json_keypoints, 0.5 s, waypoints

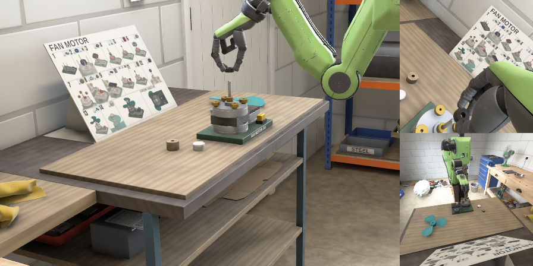R 481 -148 201, 1 0 -100, 100 3 1, 16, tips 14 29 124, 24 61 125, 6 59 125, -10 43 56. Base. Camera 71 1349 491, 30 -91 -29, -95 -30 -4
{"arm": {"points": [480.2, -148.2, 320.9, 463.1, -148.2, 200.8, 498.9, -147.3, 201.0], "thumb": [14.4, 29.2, 124.1], "index": [24.2, 60.9, 125.4], "middle": [5.6, 59.1, 125.2], "ring": [-9.8, 42.9, 55.6]}, "base": [0.0, 0.0, 0.000]}

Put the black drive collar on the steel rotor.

{"arm": {"points": [486.2, -148.2, 318.1, 475.9, -148.2, 198.1, 496.9, -147.7, 198.1], "thumb": [14.5, 42.9, 120.2], "index": [23.3, 56.0, 124.0], "middle": [5.8, 51.7, 122.0], "ring": [-9.8, 42.4, 55.7]}, "base": [-4.4, 0.0, 0.002]}
